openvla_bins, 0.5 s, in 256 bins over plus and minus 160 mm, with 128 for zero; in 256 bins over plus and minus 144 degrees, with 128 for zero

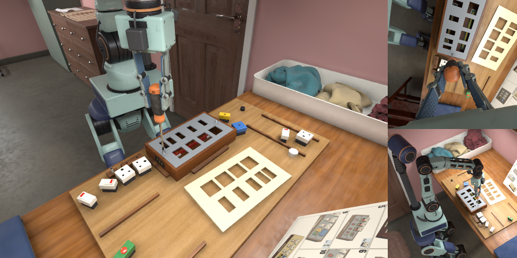R -89 -71 508, 1 79 61, 96 16 -23, 30. Base. Camera 1278, -1 -79 -61

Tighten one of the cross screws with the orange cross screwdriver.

129 132 131 128 132 131 39 128 128 128
